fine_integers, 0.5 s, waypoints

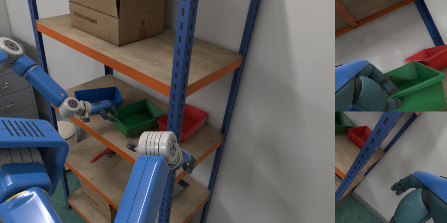R 407 -405 244, 0 0 -100, 100 0 0, 96, tips 15 -12 123, 21 106 124, 4 106 125. L 633 121 76, 48 -33 -81, -87 -2 -50, 0, tips 15 -38 124, 23 -51 125, 4 -53 124. Base. Camera -70 -726 857, 66 51 -55, 65 -76 8
40699,-40452,24396,-22182,-22200,6,9600,1503,-1202,12307,2122,10563,12425,405,10632,12533,63260,12085,7607,-19554,21028,-8956,0,1511,-3790,12354,2262,-5084,12537,405,-5252,12425,0,0,0

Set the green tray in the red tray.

40654,-40435,24412,-22191,-22209,16,9600,1500,-1198,12309,2123,10560,12426,403,10630,12534,66686,6580,15368,-19870,19791,-9121,0,1660,-5392,11752,2019,-3900,12013,429,-4904,12275,0,11,0
